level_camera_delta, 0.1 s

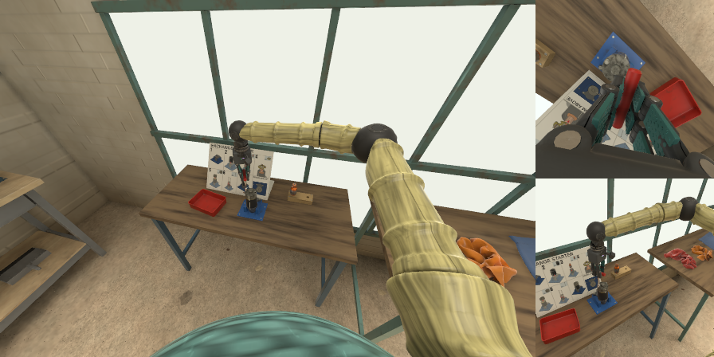R -115 554 682, 1 100 0, -98 1 -19, 14. Camera 821, 0 64 76, 100 0 0

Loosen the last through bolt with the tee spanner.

R499500498499448500486
